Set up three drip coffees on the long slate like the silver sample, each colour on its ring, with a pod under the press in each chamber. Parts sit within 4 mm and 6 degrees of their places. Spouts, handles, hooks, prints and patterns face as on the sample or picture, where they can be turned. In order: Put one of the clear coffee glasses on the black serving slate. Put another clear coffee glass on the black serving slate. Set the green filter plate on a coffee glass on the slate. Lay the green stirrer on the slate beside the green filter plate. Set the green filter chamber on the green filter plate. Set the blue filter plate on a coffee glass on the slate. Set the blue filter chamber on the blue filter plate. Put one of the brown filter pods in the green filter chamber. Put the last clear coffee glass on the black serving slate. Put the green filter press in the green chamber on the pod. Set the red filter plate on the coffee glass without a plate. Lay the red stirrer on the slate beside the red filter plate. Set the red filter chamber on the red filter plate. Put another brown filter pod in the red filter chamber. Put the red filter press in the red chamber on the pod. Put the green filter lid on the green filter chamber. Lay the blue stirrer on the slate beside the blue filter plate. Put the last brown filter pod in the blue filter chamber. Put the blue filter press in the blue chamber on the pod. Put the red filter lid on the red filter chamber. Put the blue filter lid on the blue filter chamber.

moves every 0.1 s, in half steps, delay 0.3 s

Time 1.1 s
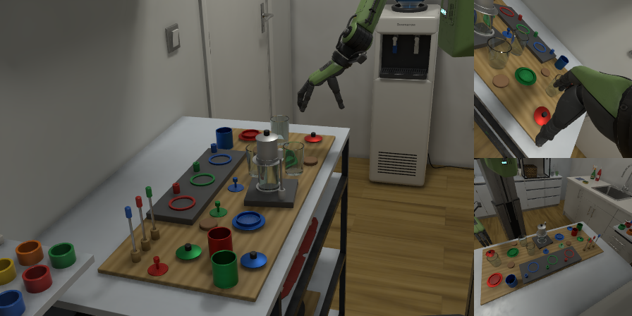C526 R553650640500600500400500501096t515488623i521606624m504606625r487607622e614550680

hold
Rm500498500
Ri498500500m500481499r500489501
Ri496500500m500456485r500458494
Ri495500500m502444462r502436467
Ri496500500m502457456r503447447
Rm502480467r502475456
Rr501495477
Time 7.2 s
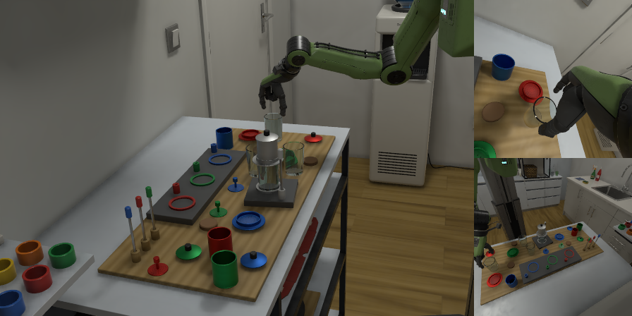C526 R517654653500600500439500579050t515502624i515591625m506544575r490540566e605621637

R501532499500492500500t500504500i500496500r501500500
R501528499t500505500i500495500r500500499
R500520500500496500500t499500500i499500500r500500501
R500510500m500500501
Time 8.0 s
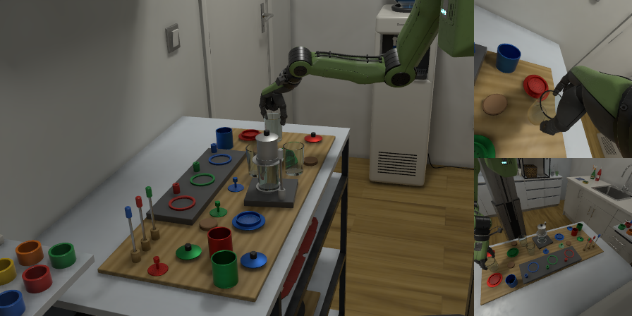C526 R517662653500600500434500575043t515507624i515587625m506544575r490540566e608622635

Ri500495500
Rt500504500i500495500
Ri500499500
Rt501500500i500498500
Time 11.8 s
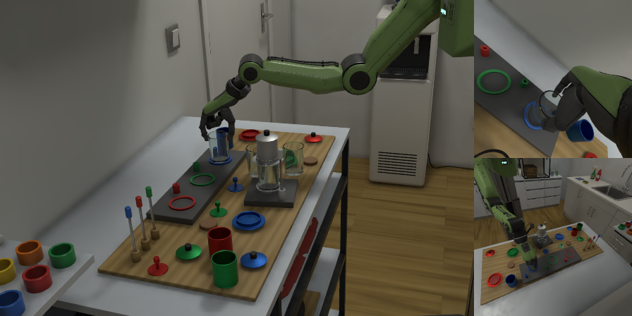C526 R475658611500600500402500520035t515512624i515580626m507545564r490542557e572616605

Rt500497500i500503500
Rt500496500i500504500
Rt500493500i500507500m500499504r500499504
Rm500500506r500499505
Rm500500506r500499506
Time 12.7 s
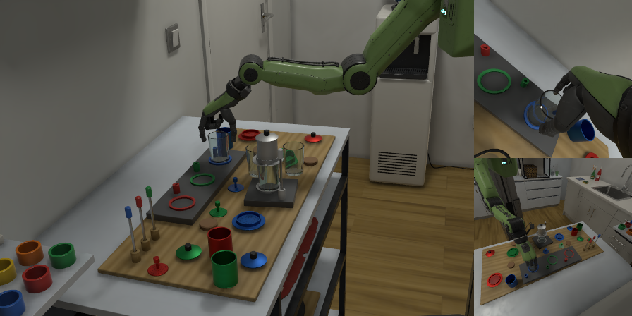C526 R475658611500600500402500520048t515504624i515590625m507544571r490541564e572616605

R521456487500498500500m500500501
R543456472500496500500i500501500
R570470456500490500500
R587486448500486500500
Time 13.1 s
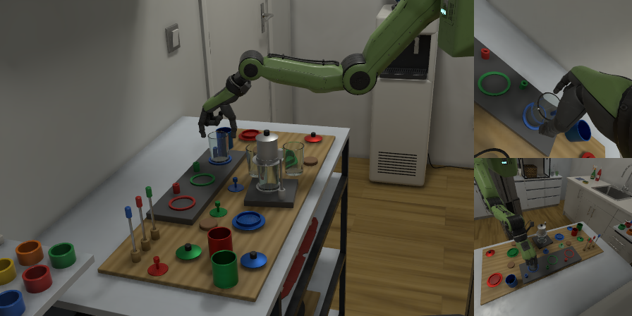C526 R478651610500600500402500519050t515503624i515591626m507544574r490540566e573617605

R591508446500484500500
R583522449499484499500
R560530461500488497500
R536526474499492499500
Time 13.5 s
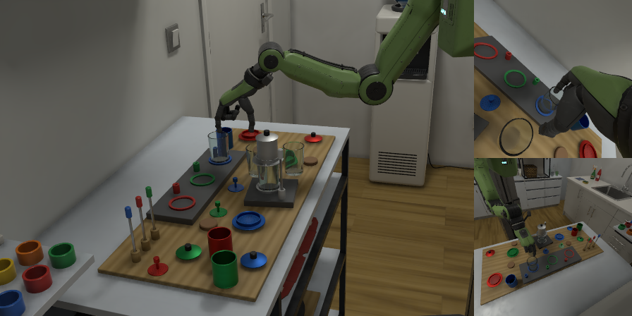C526 R492649601499600500401499511050t515503624i515591626m507544574r490540566e586625601

R515516487
R506508494
hold
hold
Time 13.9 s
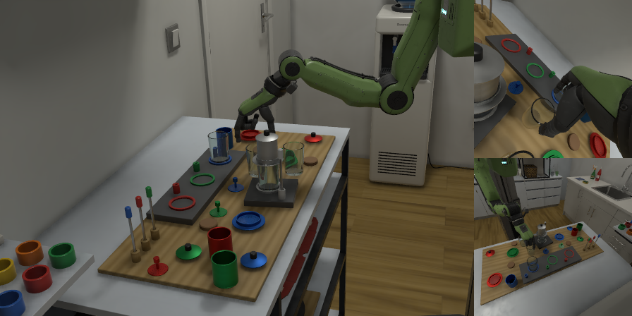C526 R502654595499600500400499505050t515503624i515591626m507544574r490540566e595629598

R500512500
R500524500t500504500i500496500
R500532500i500497500
R500532500t500509500i500493500m500500497r500500497
R500526500t500502500i500499500m499500500r500500501
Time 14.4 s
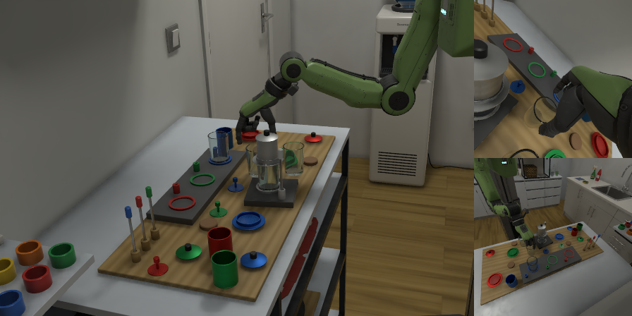C526 R502655595500600500400500505050t515503624i515591626m507544574r490540566e596629598

R500520500r500500501
Rt500497500m500500502
hold
hold
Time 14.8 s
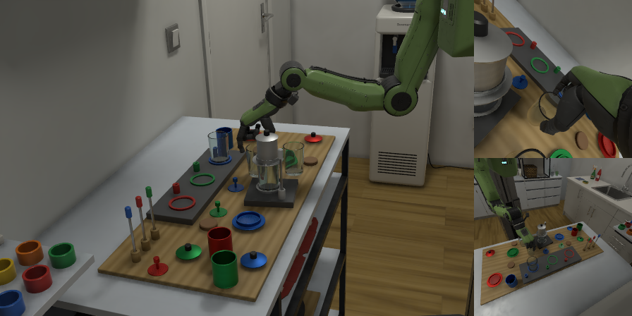C526 R502661595500600500400500505041t515509624i515586626m506544573r490540565e597630597

Rt500505500i500496500
hold
Rt500505500i500496500
Rt500504500i500495500
Ri500495500
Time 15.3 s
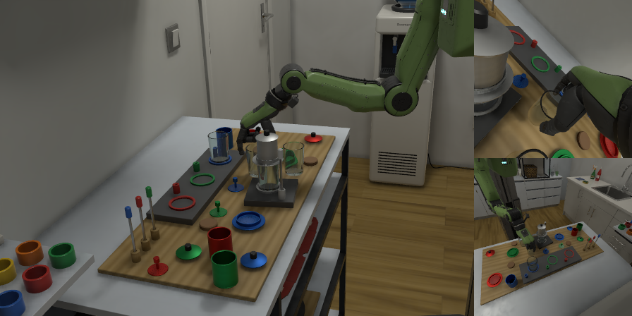C526 R502662595500600500400500505041t515508624i515585626m506544574r490540566e598630597

Rt500499500i500495500
Rt500502500i500497500m500500499
Rt501507500i501494500m500500497r500500497
R500492500500498500500
R499478499t500509499i500493499m500500497r500500497
R483464492500496500500i500493499m500500497r500500497
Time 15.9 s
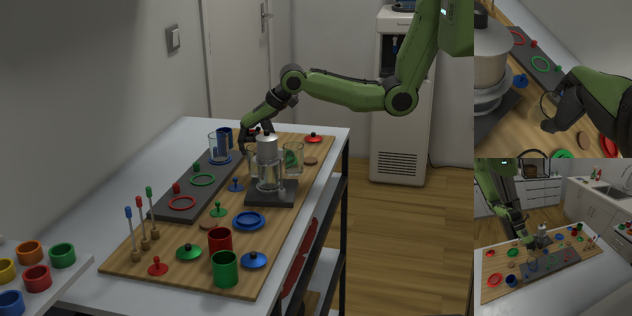C526 R502662595500600500400500505036t515511624i515580626m506544573r490540566e598630597

R459458482500494500500m500500497r500500497
R432458473500490500500m500500497
R412460465500488500500m500500497r500500497
R402466461500488500500
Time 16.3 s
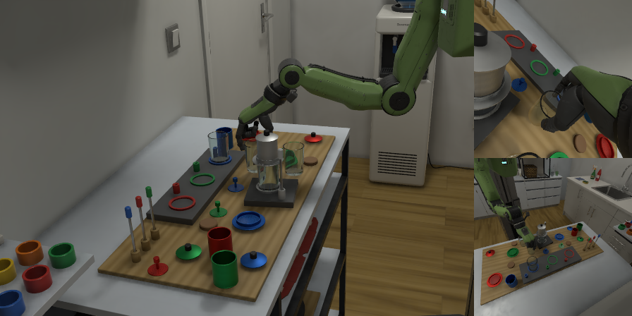C526 R498656594500600500400500502035t515513624i515581625m506544569r490540561e593628596

R400476459500488500500t501507500m500500497r500501498
R410492463500490500500
R422508466500492500500
R439518474499494501500r500501499
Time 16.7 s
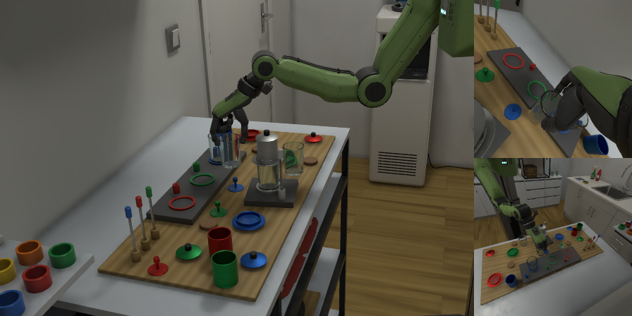C526 R479650586500600500400500494034t515513624i515581625m507544566r490541559e574618592

R456522482
R474520489
hold
hold
